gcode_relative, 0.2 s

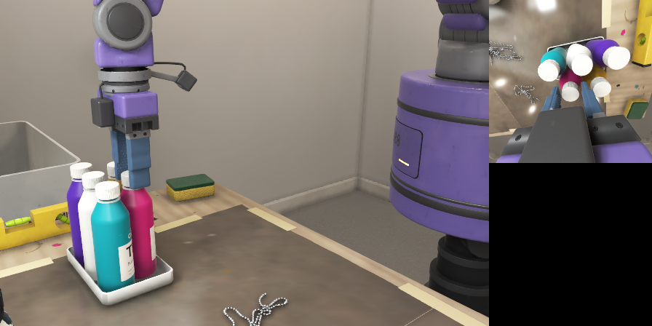R 639 233 162, 0 1 -100, 59 -81 0, 42. Base. Camera 481 883 385, -1 -95 -30, -100 1 0

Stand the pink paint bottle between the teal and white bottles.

G91 G1 X-0.9 Y0.0 Z22.5 A0.0 B0.0 C0.0 S81.6
